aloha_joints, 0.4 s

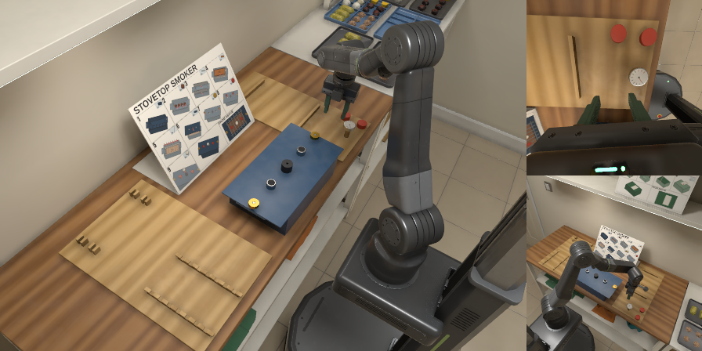R joints 36 36 82 0 62 47, 433 -353 115, 0 1 -100, -99 -11 0, 51. Torso joints 396. Base. Camera 95 743 1036, 31 -58 -75, -84 -54 7
[0.634, 0.633, 1.423, 0.006, 1.088, 0.820, 0.46, 0.396, 0.000, 0.000, 0.000]

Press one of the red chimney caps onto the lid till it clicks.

[0.765, 0.783, 1.228, 0.003, 1.134, 0.617, 0.46, 0.396, 0.000, 0.000, 0.000]
